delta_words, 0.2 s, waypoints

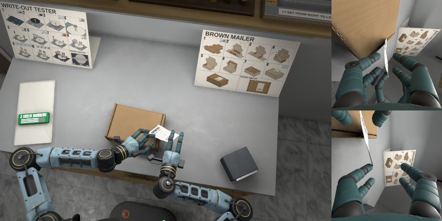R 23 1170 286, 22 38 90, 9 -93 37, 58, tips 18 -37 131, 19 37 131, -19 37 131, -19 -36 131. L -92 1202 303, 70 49 52, 13 -80 58, 25, tips 19 20 131, 19 -21 131, -19 -21 131, -19 21 131. Base. Camera 2165, -2 94 33, 100 2 0

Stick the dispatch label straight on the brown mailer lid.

R right 0 open 1t500500500i500500500m500500500r500500500 L right 0 open 1t500500500i500500500m500500500r500500500 B500500500
